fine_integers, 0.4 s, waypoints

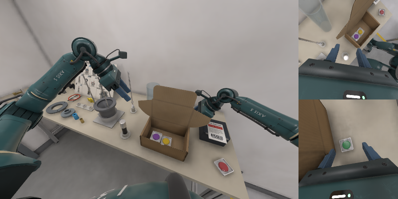R 541 -126 91, 8 50 -86, 98 -18 -1, 84. L 444 190 270, 19 -46 -87, -93 -38 0, 53. Base. Head 13 37. Camera 114 19 512, 78 17 -60, 22 -98 0
54114,-12607,9057,-21064,-17536,-5602,8400,44391,18950,26999,23090,-15529,6197,5310,0,0,0,2186,6486

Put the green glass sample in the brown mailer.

53805,-10555,8590,-21108,-17431,-5749,8400,44385,18928,27022,23083,-15526,6200,5258,-3,9,0,2166,6488
